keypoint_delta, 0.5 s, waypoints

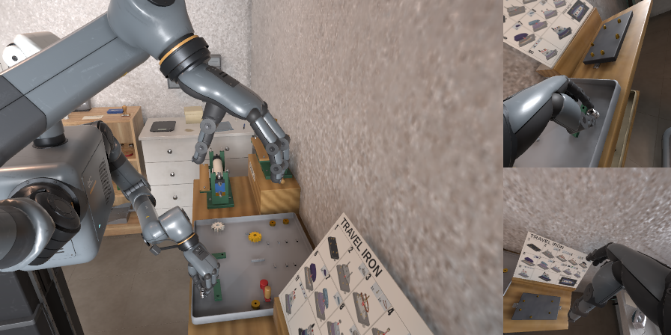R -18 186 405, 0 100 0, 98 0 -21, 96, tips 17 -13 122, 29 106 123, 6 107 125, -18 107 121. L -136 732 675, 0 100 0, -85 0 53, 3, tips 16 -32 124, 25 -60 126, 6 -44 67, -13 -40 59. Base. Camera 775, 0 44 90, 100 -1 0

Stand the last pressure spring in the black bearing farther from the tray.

R500500500t500500500 L515450575501501494497501506t501492498i499508498m500499498r500499499
